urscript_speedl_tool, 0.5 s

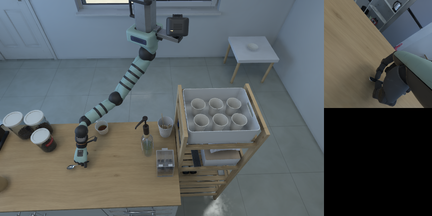R -491 1269 536, -17 99 -4, 10 -2 -99, 0, tips 15 36 108, 21 53 110, 5 44 64, -12 41 57, -27 39 53. Base. Camera 2142, 1 78 62, 100 -1 0

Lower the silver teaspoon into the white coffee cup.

speedl(in_tool([-0.041, 0.024, -0.117, 0.00, 0.02, 0.00]), a=5)
rq_move(254)
set_thumb([0.000, -0.010, 0.006])
set_index([0.002, 0.008, 0.006])
set_middle([0.000, 0.000, 0.000])
set_ring([-0.001, 0.004, -0.003])
set_little([0.000, 0.000, 0.000])
set_base([0.000, 0.000, 0.000])
